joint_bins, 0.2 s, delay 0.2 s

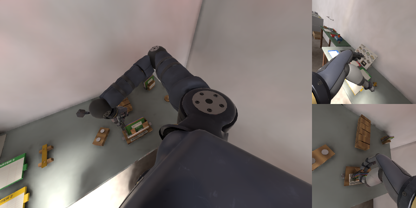R joints 85 43 -104 124 64 -99 135, 406 -191 969, -22 12 -97, 56 -80 -23, 18, tips 15 30 124, 24 63 125, 7 63 125, -10 43 56, -22 42 51. L joints 2 38 69 141 79 -92 66, 360 400 1288, 66 -62 -43, -73 -66 -17, 96, tips 15 12 123, 21 -106 124, 4 -106 125, -13 -107 122, -28 -104 102. Torso joints 784. Base. Head -57 52. Camera 91 -63 1489, 34 -52 -78, -84 -54 0

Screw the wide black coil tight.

144 116 108 109 165 136 160 9 128 128 128 128 128 128 128 128 128 128 128 128 128 128 128 129 130 128 128 129 127 130 255 128 128 128 128 128 128 128 128 128 128 128 128 128 128 128 126 128 128 128 128 128
